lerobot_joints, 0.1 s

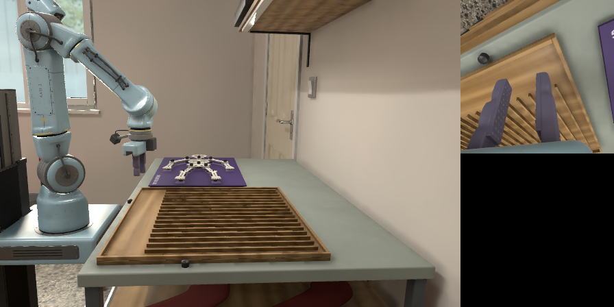R joints -36 -9 -45 138 -22 56 -5, 314 -60 940, 0 1 -100, 23 97 1, 28. Torso joints 404. Base. Camera 495 -1087 1173, 8 98 -18, 100 -7 2
{"j1.pos": -36.4, "j2.pos": -8.5, "j3.pos": -45.4, "j4.pos": 138.5, "j5.pos": -22.3, "j6.pos": 55.8, "j7.pos": -5.1, "grip.pos": 39, "t1.pos": 404.3, "forward.pos": 0.0, "left.pos": 0.0, "turn_left.pos": 0.0}

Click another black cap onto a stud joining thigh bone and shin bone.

{"j1.pos": -34.7, "j2.pos": -12.5, "j3.pos": -52.5, "j4.pos": 140.9, "j5.pos": -28.0, "j6.pos": 55.6, "j7.pos": -19.5, "grip.pos": 39, "t1.pos": 404.3, "forward.pos": 0.0, "left.pos": 0.0, "turn_left.pos": 0.0}
